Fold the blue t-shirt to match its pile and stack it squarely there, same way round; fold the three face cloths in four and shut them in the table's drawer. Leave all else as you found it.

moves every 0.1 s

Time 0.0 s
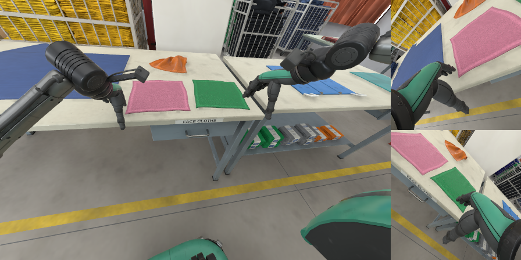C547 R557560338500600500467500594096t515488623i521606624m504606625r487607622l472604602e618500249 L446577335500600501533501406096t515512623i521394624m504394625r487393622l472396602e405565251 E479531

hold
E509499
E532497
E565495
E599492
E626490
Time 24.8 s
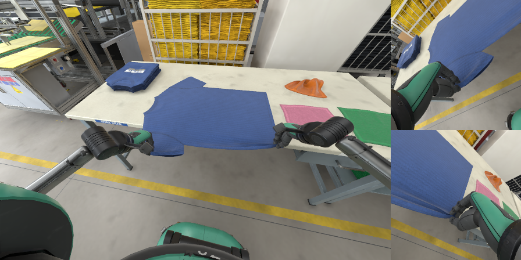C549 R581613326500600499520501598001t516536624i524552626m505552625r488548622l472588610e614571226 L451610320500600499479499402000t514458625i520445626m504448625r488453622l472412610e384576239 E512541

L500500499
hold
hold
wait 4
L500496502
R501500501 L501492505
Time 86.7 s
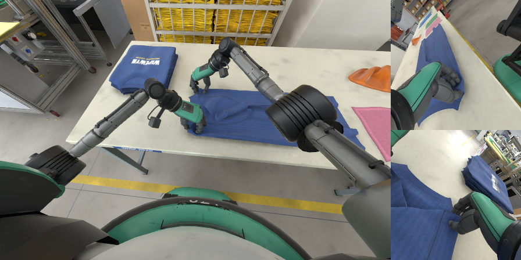C560 R504615370502600500401502511019t515525625i521560626m504559625r487560622l472561609e552558292 L496614317504600500401504511016t515470625i521439626m504439625r488440622l472437609e408584271 E506553

Rt500507500i500494500m500495500r500495500l500496500 Lt500495500i500507500m500504500r500505500l500506500
Rt500502500i500494500m500495500r500495500l500496500 Lt500495500m500505501r500505500l500506500
Rt500501499i500493499m500494499r500495500l500496500 Lt500494500i500507499m500505500r500505500l500506500
Ri500492499m500494500r500495500l500496500 Lt500494500i500502499m500505500r500505500l500506500
R500504500i500492499m500494500r500495500l500496500 Lt500493499m500506499r500506500l500506500
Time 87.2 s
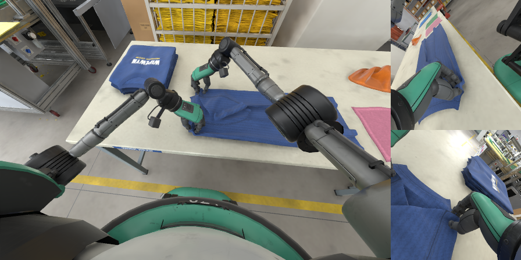C560 R504615370501600500401501511012t515526625i521553626m504552626r487552622l472555609e553558292 L496614317504600500401504511006t515465625i521444626m504444626r487448622l472447610e408584271 E506553

Ri500493498m500495500r500494500l500496500 L499503501t500492499r500506500l501505500
Rt501510498i499494498m500498498l501494500 Lm500501499
R501504500t502523494i498489496m500496497 Lt502485495i499508497m500504498r500501499l501500500
Rt503533488i498485493m501494496 Lt503473489i499515495m500507497r500501499
Rt504532487i498484492m501493496l500499500 Lt505465483i499520492m501510496
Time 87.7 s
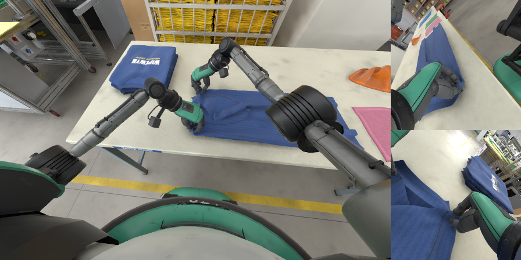C560 R504615369501600500401501511000t515533623i520548625m505548624r487547622l473549609e553558292 L496614317503600500401503512001t514461625i521445626m504446625r487451622l473450610e408584271 E506553

Ri499483492m501492496 Lt505466483
R500504500 L499503500l500501500
Rt503531486i497482491m500491496 Li493514493m500510495
Ri498482491m500490496 Lt504465483m500511495
Li492514493
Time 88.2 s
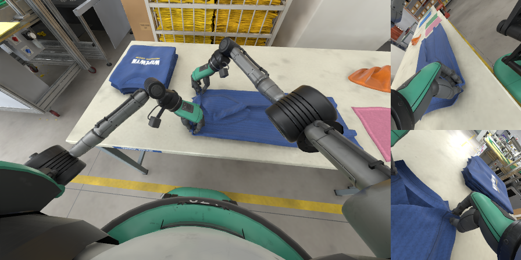C560 R504615369501600500401501511000t516534624i521547625m508548625r487547622l472549609e553558292 L496614317503600500401503511000t514461625i524447625m504446625r487451622l473450610e408584271 E506553

Rt503532486 Li495516493
hold
hold
Li493515493r501502500
hold
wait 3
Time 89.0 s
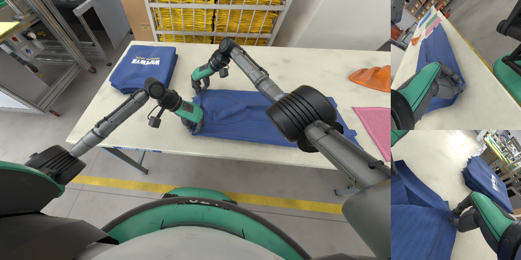C560 R504615369501600500401501511000t516534624i521547625m508548626r487547622l472549609e553558292 L496614317503600500401503511000t514461625i526448625m504446625r488452622l473450610e408584271 E506553

R502500500 L500499500
R503495500 L501495500499499502500
R504489500499500501500 L502488500
R505482500 L504481500500500502500r500501499
R507475500500500501500m497490495 L506475499500500502500
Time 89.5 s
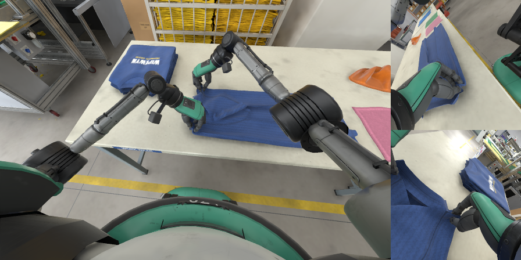C560 R506610369500600500401501511000t516535624i521548625m508547625r487547622l472549609e555558291 L497608317500600500401500511000t514461625i526448625m504446626r488452622l473450610e409583273 E506553

R508472499 L507472499
R509472499 L508472499
R509472499t503531486 L509472499
R510472499 L510473499
R510473499 L511473499
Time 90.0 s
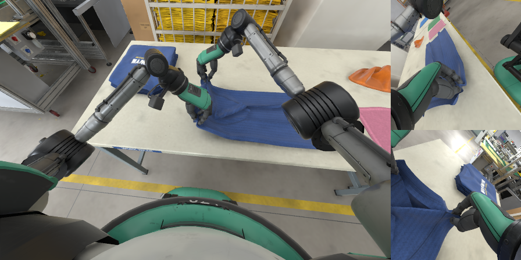C560 R511595369500600500401500511000t516535624i521548625m508547626r487547622l472549609e561556292 L501594316500600500401500511000t514461625i526448625m504446626r488452622l473450610e414580280 E506553

R512474499 L512473499
R513474499 L513473498
R514473499 L514474498
R515475498 L515475498
R515475498 L515476498
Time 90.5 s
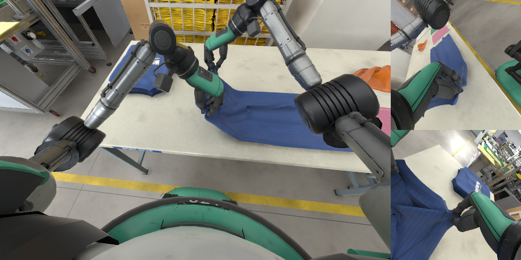C560 R517582368500600500401500511000t516535624i521548625m508547626r487547622l472549609e566553292 L508580315500600499401500511000t514461625i526448625m504446626r488452622l473450610e421577288 E506553

R516476499 L516476498
R517476498 L518477498
R518478498 L519478498
R517480498 L518480499
R515483498 L515483498
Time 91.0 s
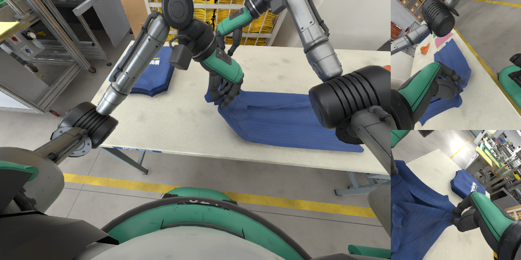C560 R526571367500600500401500511000t516535624i521548625m508547626r487547622l472549609e571548293 L517569314500600499401500511000t514461625i526448625m504446626r488453622l473450610e431571295 E506553

R511487499 L512487499
R508491499 L508491499
R504495499 L504495499
hold
hold
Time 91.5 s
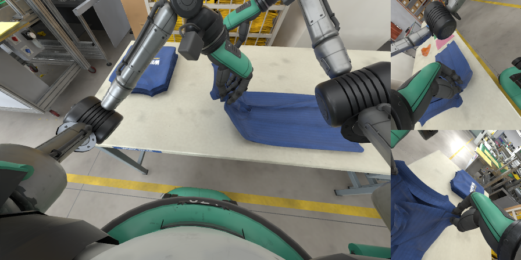C560 R529568367500600499401500511000t516536624i521548625m508547626r487547622l472549609e572547293 L520566314500600499401500511000t514461625i526448625m504446626r488453622l473450610e435569297 E506553

hold
hold
L500500500
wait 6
B500499500
B500494500
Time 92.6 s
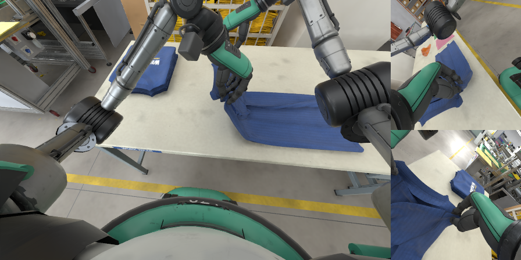C560 R529568367500600499401500511000t516536624i521548625m508547626r487547622l472549609e572547293 L520566314500600499401500511000t514461625i526448625m504446626r488453622l473450610e435569297 E506553

R500500500 B500487500
B500477500
B500468501
B500459501
B500453501
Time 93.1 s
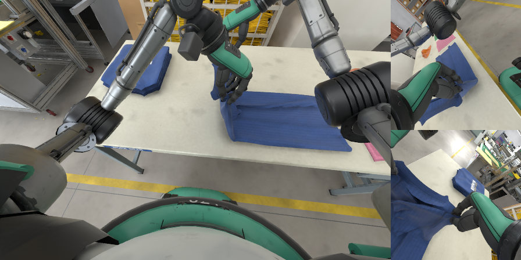C560 R529568367500600499401500511000t516536624i521548625m508547626r487547622l472549609e573547293 L520566314500600499401500511000t514461625i526448625m504446626r488453621l473450610e435569297 E506553

B500446501
B500442501
B500438501
B501436501
B501434501
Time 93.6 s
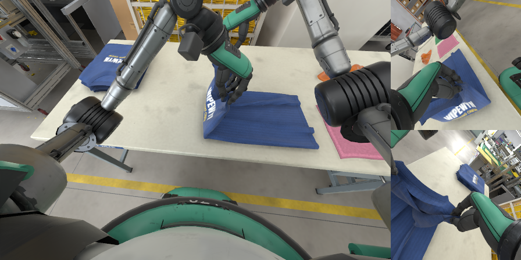C560 R529568367500600499401500511000t516536624i521548625m508547626r487547622l472549609e572547293 L520566314500600499401500511000t514461625i526448625m504446626r488453621l473450610e435569297 E506553

B500434501
B500436501
B500440501
B500444501
B500450501
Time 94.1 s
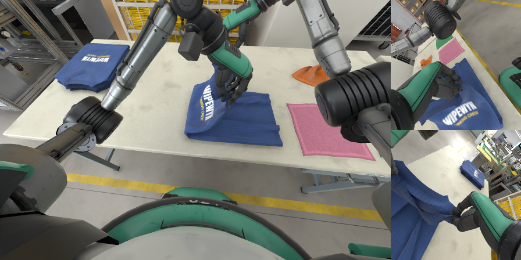C560 R529568367500600499401500511000t516535624i521548625m508547626r487547622l472549609e572547293 L520566314500600499401500511000t514461625i526448625m504446626r488453621l473450610e434569297 E506553

B500457501
B500465500
B500473500
B500482500
B500491501
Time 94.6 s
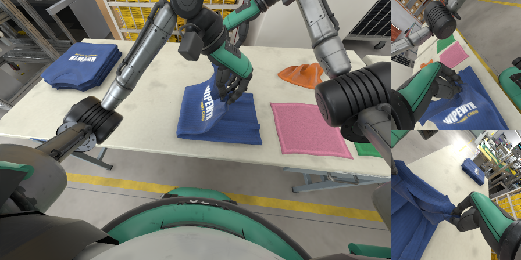C560 R529568367500600499401500511000t516535624i521548625m508547626r487547622l472549609e571547293 L520566314499600499401500511000t514461625i526448625m504446626r488453621l473450610e434569298 E506553

hold
hold
hold
hold
hold
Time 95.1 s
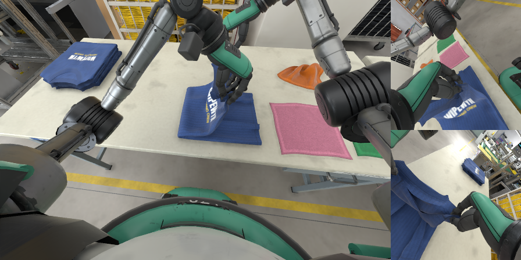C560 R529568367500600499401500511000t516535624i521548625m508547626r487547622l472549609e572547293 L520566314500600499401500511000t514461625i526448625m504446626r488453621l473450610e435569297 E506553

hold
hold
hold
hold
R502502499 L503502499
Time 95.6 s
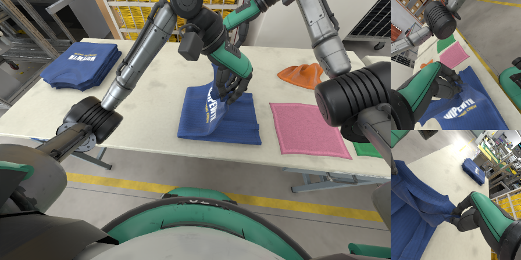C560 R529568367500600499401500511000t516535624i521548625m508547626r487547622l472549609e572547293 L520566314500600499401500511000t514461625i526448625m504446626r488453621l473450610e435569297 E506553

R505505498500500501500 L505505498500500501500
R508509498 L509509498
R511512498501501502500 L512512497501501502500
R513515497501501502500 L514515496501501502500
R514517496500500503500 L516517496501501502500
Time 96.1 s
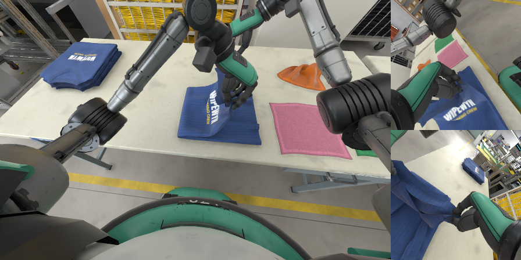C560 R533573366498600500401498512000t516535624i521548625m508547626r487547622l472549609e576551290 L525571313497600500401497512000t514461625i526448625m504446626r488453621l473450610e438570297 E506553

R515518497500500503500 L516518496501500502500
R514518497500500503500 L516518496501500503500e507498502
R514518497501500503500 L516518496e504494505
R514519496 L516519497500500503500e505495503
R515519497500501503500 L515519497500500503500
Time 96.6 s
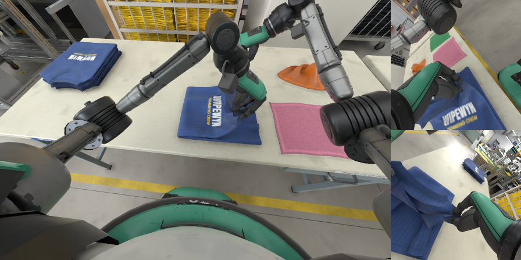C560 R540583364493600501401493512000t516535624i521548625m508547626r487547622l472549609e581558286 L533581311492600501401492512000t514461625i526448625m504446626r488453621l473450610e441569298 E506553

R514518497500501503500 L515518496501501503500
R514520497500500503500 L515520496501500502500
R513519497501500503500 L515519497501500502500
R513520498501500503500 L515520497500500503500
R513520498500500503500 L515519497500500503500
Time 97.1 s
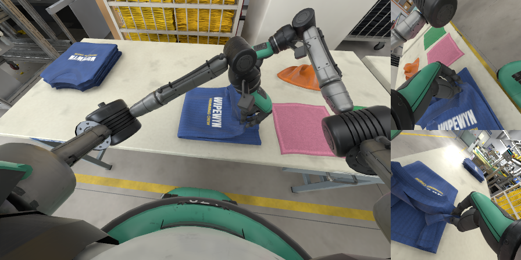C560 R547593363487599502402487512000t516535624i521548625m508547626r487547622l472549609e584563282 L541592310487599501402487512000t514461625i526448625m504446626r488453621l473450610e448571297 E506553

R514520498500500503500 L515520497501500503500
R513520497500500503500 L514520497501500503500
R513520497501500503500 L513520497501500503500
R512520498501500503500 L513520497501500502500
R511519498500500503500 L512519498501500502500
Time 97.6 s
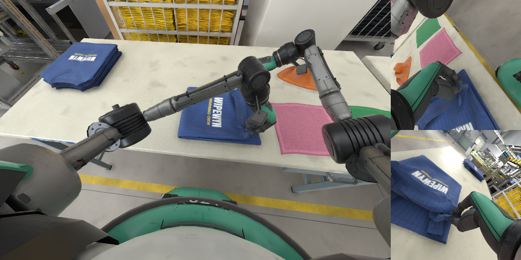C560 R554604362482598502402482512000t516535624i521548625m508547626r487547622l472549609e585566279 L548602308482598502402481512000t514461625i526448625m504446626r488453621l473450610e455572295 E506553

R509516498500500502500 L510516498500500502500
R507512499 L507512498
R505509499500500501500 L505508498500500501500
L502504499
L501501500
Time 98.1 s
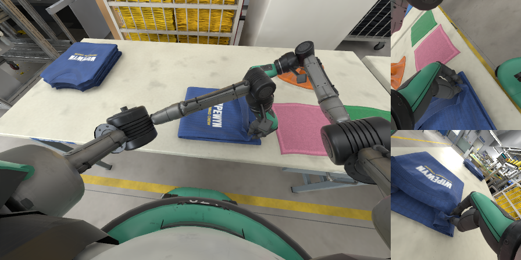C560 R557609361479598502403479512000t516535624i521548625m508547626r487547622l472549609e585567279 L551608308479598502403479512000t514461625i526448625m504446626r488453621l473450610e458572294 E506553

R500500500
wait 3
R499500500 L499500500
hold
R499500500
hold
hold
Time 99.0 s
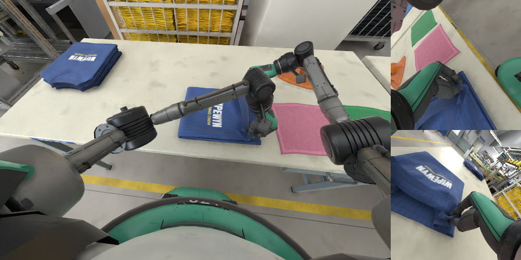C560 R557610361479598502403479512000t516535624i521548625m508547626r487547622l472549609e585567279 L551608308479598502403479512000t514461625i526448625m504446626r488453621l473450610e458572294 E506553

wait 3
R500499500500500499500t503526489i498487494m497494496r500503501l499504501 L500500500500500499500t504471486i494511495m500507496r499497501l498497501
R500499500500500498500t500505497i500507501m497509500r499515502l496515503 L499500500500500497500t502495497i495496500m500491500r498484503l496487503
R499499500500500497500t499480501i501531502m499532502r498530502l498532502 L499500500500500497500t501523500i497475501m500476500r499468502l497469502
R499500500500500497500t499469501i498538501m499539501r500537500l501535499 L499500500500500497500t502535500i498468500m500473500r500468500l500469500
R499500500500500497500t500468502i499529500m499531499r501526498l503524498 L500499500500500497500t501539499i498471499m500479499l504475497
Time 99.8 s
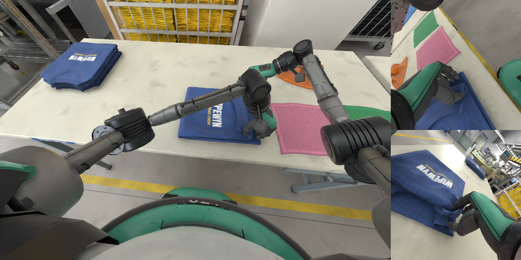C560 R557610361483599502402483512049t515515625i522578627m505579627r486580624l470583611e585566279 L551608308483599502402483512048t515484625i522421626m504421626r486421623l470419612e456573293 E506553

R500500500500500497500t500483500i499516498l503512497 L499499500499500497500t500520499i499484499m500486499r502491498l503487497
R499499500500500497500r501505498l502505498 L499499500499500497500t500505499i500495499r501493498l502493498
R499499500499500497500t500500499l501503499 L499500500500500497500
R499499500499500497500m500501500 L499500500500500497500
R499500500500500497500m500501500 L499500500500500497500
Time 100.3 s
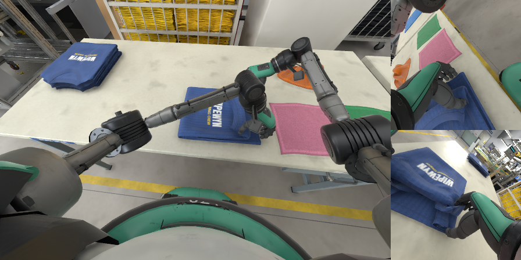C560 R556609361488599501401488512067t515506624i521588625m504588625r487589621l473590609e585566279 L551608308489599502401488512068t515495624i521412625m504412625r487412621l472410609e454575293 E506553

R499500500500500497500 L500500500500500497500
R499500499500500497500 L500500500500500497500
R499499500500500497500 L499500500499500497500
R500500500500500497500 L499500500499500496500
R500499500499500497500
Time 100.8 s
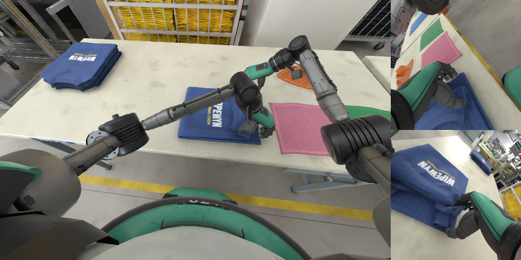C560 R556610361494600501401494512067t515506624i521588625m504589625r487589621l473590609e585566279 L551608308495600501401495512068t515495624i521412625m504412625r487412621l472410609e451577292 E506553

R499499500499500497500 L499499500500500497500
R499499500500500498500
hold
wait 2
Rm500499500
R501500500 L501500500
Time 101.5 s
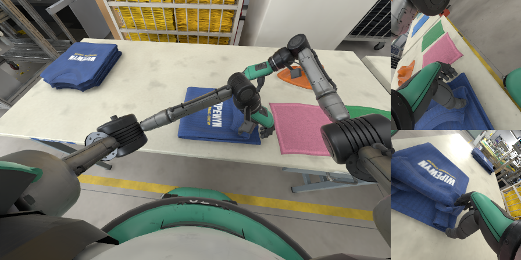C560 R556609361496600501401496512067t515506624i521588625m504588625r487589621l473590609e585566279 L551608308496600501401496512068t515495624i521412625m504412625r487412621l472410609e450577291 E506553

R503500499 L503500499
R506500499500500499500 L506500499500500499500
R508500499 L509500499
R511500499500500498500 L511500499500500498500
R513500499499500498500 L513500498500500498500
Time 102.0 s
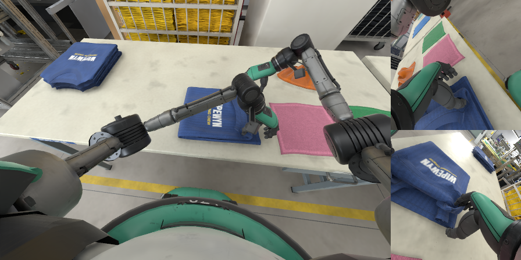C560 R560610361498600501401498512067t515506624i521588625m504588625r487589621l473590609e586565279 L555608307498600501401498512068t515495624i521412625m504412625r487412621l472410609e453577291 E506553

R515500499499500498500 L514500498500500498500
R514500499500500498500m499500500 L515500498500500498500
R514500498500500498500 L514500498500500498500
R514500498500500498500 L514500498499500498500e508495503
R514500499500500498500 L513500498499499498500e506493505
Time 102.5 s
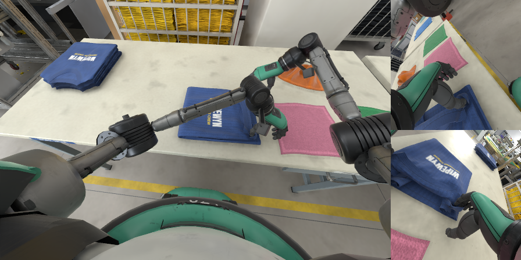C560 R568610360501600500401501512067t515506624i521588625m504588625r487589621l473590609e588564279 L562608306501600500401501512068t515495624i521412625m504412625r487412621l472410609e458576291 E506553

R512500499500500498500r500499501 L512499499500499498500e505493505
R510500499 L510499498500500498500e504494503
R507500499500500499500 L507500499e503494504
R504499500 L504500499e501495503
Rr501500500 L502500500
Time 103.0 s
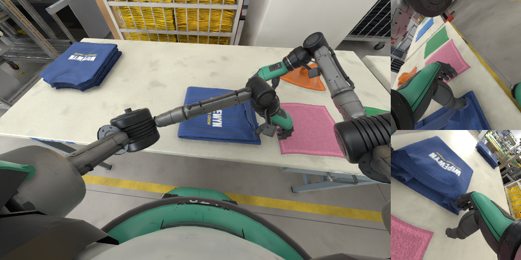C560 R572610360503600500401503512067t515506624i521588625m504588625r487588622l473590609e589563279 L566608306503600499401503512068t515495624i521412625m504412625r487412621l472410609e460573293 E506553

Rm501500500
R500500499r501500499 L500500500
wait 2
Rm499499500
hold
Rt500507500i500494500m499495500r500495500l500496500 Lt500493500i500507500m500505500r500506500l500504500
R502500500 L502500500e499496503
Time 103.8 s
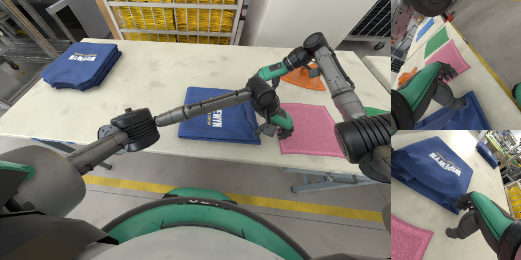C560 R572610359503600500401503512065t515507624i521587625m504587625r488587621l473589609e589563278 L566608306503600499401503512066t515494624i521413625m504412625r487413621l473411609e460573293 E506553

R504500500499500499500i500494500m500495500r500495500l500496500 L504500499500500499500t500493500m500505500l500504500e500494505
R506500499t500500501i500499500m500499500r500495500l500496500 L505499499t500499500i500501500m500501500r500504500l500504500e502493505
R507499499t500505500i500497500m500498500r500494500l500494500 L506499499t500495500i500503500m500501500r500506500l500506500e503493504
R509499498t500501500i500498500m500498500r500498500l500498500 L508499499500500499500t500499500i500501500m500502500r500501500l500502500e505493503
R509499499500501499500t500503500m500498500r500497500l500497500 L509500499t500497500i500502500m500501500r500503500l500503500e506493503
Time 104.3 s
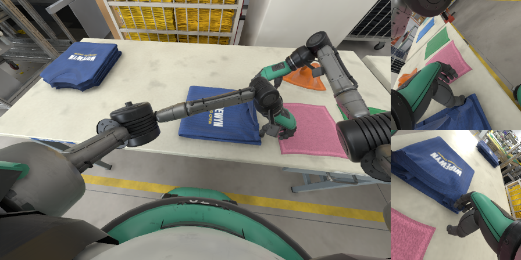C560 R575610359504600499401504512053t515514624i521581625m504584626r487580621l473581609e590562279 L569608305504600499401504512052t515486624i521420625m504417625r488421621l472419609e462569295 E506553

R509500499t500509499i500495500m500496499r500496500l500497500 L509500499t500501500i500499500m500502500r500498500l500498500e506493503
R509500499500500499500t500499500i499500500m500497500r500501500l500501500 L508500499500500499500e506493502
R509500499500500499500i500501500m500497500l500503500 L508499499e506493502
R509499499m500498500 L509499498500500499500m500501500e506492502
R509500498500500499500 L509500499500500499500e507493502
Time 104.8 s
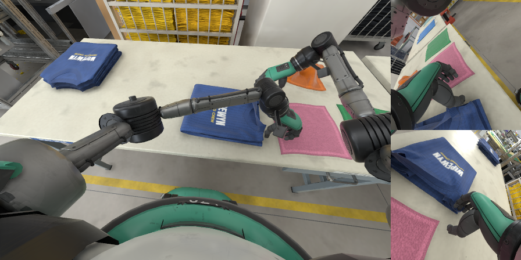C560 R580610359506600499401506512051t515514624i521580625m504581626r487580621l473582609e591561278 L574608305506600499401506512053t515487624i521419625m504419625r487420621l472417609e465566296 E506553

R509499499500500499500m499497499 L508500499e506493502
R508500499r500501500 L507500499500500499500e505493502
R507500499500500499500 L506500499e504493502
R505499499r500502501 L505499500e503493503
R503500500m500498500 Le502495502
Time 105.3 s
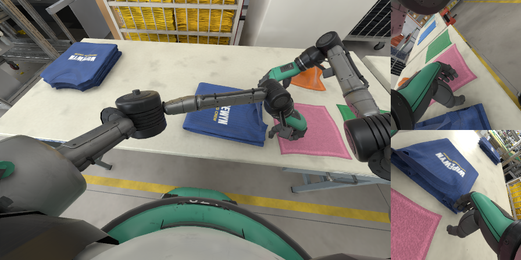C560 R584610358507600499401507512052t515513624i521580625m504580625r487580621l473583609e592560278 L577608304507600499401507512052t515487624i521419625m504419625r487419621l472417609e468562297 E506553

L501499500
hold
hold
Rm500498500
Rr501501499
Rr501500499
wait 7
Rr499500500
Rm500499499
hold
hold
hold
Rm500499500
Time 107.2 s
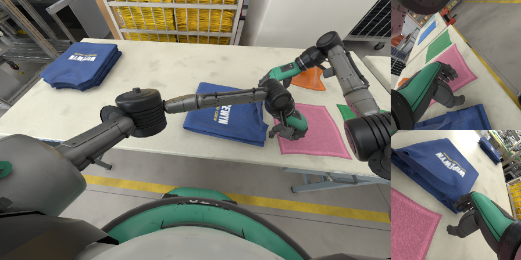C560 R584610358507600499401507512052t515513624i521580625m504580626r488581621l473583609e592560278 L578608305507600499401507512052t515487624i521419625m504419625r487419621l472417609e468561298 E506553

Rm500500501r501500500
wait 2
R500496500 L500496500
R500492500500500501500 L500491500500500501500e501490505
R498486500m500499499 L498483502501499503500e500481509
R496482500500500502500 L494477503501497504500e498474512
R493482499 L488477505500493503500e490477512
